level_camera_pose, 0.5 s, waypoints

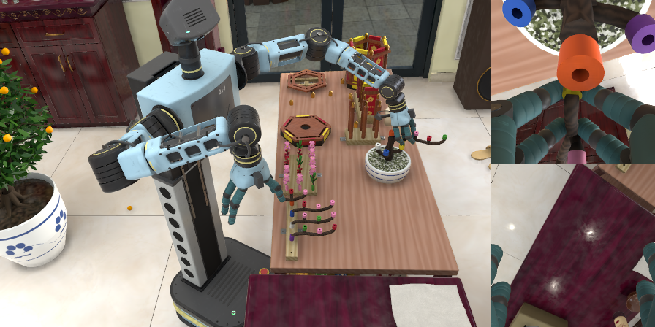R -51 732 727, 0 100 0, 89 0 45, 112, tips 19 -66 131, 19 66 131, -19 66 131, -19 -66 131. L 500 1023 1290, 33 93 -17, 45 1 89, 8, tips 18 11 130, 19 -13 130, -19 -11 130, -19 9 130. Base. Camera 1197, -6 64 77, 100 9 0
R487683432500600500589500545112t500500500i500500500m500500500r500500500 L625756573533593483545501589008t500500500i500500500m500500500r500500500 B500500500

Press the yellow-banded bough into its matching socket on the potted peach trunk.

R489683432500600500589500545112 L625755573529594485546501589000t501479490i500531482m500530482r500471482
